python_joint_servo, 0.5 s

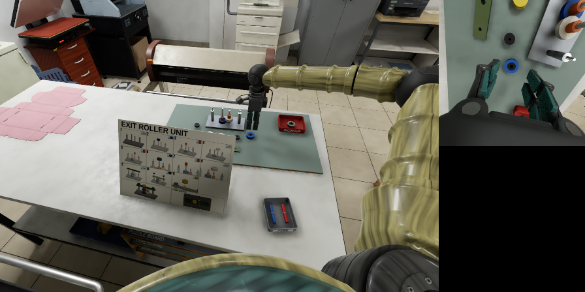R joints 100 64 66 93 94 75 -30, 756 -487 104, 0 0 -100, 85 -53 0, 55. Torso joints 817. Base. Head -24 46. Camera 123 -35 727, 64 -28 -72, -41 -91 0
arm.servo_j([1.749, 1.112, 1.156, 1.630, 1.635, 1.309, -0.515])
arm.gripper.move(0.055)
torso.move(0.817)
base.move(0.000, 0.000, 0.000)
head.move(-0.422, 0.799)

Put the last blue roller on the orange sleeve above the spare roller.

arm.servo_j([1.711, 1.097, 1.135, 1.610, 1.627, 1.259, -0.517])
base.move(0.000, 0.000, -0.001)
head.move(-0.420, 0.798)
